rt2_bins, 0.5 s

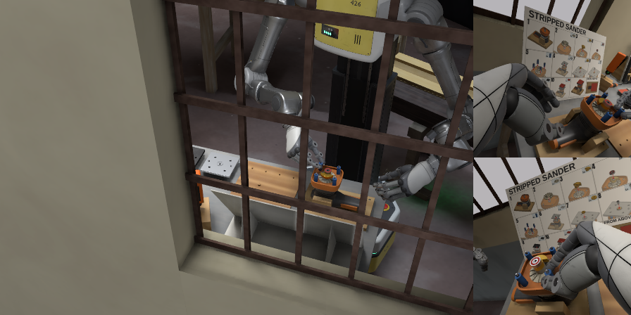R 519 146 144, -8 81 -58, 100 8 -2, 2, tips 16 36 134, 18 60 135, 7 49 67, -11 47 60. L 495 344 147, 7 -82 -57, -100 -8 0, 27, tips 15 -29 134, 24 -72 136, 6 -72 135, -11 -73 131. Base. Camera 1701 728 1358, -59 -45 -67, -58 81 -4

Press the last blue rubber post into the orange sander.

0 128 128 128 128 128 128 224 127 120 129 127 138 129 128 127 131 128 126 132 128 128 128 128 128 128 189 128 128 128 128 128 128 128 128 128 128 128 128 128 128 128
